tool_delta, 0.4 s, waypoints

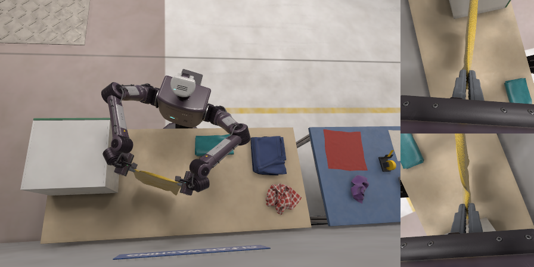R -216 1315 251, 32 94 -9, -28 0 -96, 4. L 32 1315 182, -43 90 12, 27 0 96, 4. Base. Camera 2686, 10 94 33, 99 -10 0

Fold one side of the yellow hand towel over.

R500500501500500500496 L498500500500500500498 B495554540
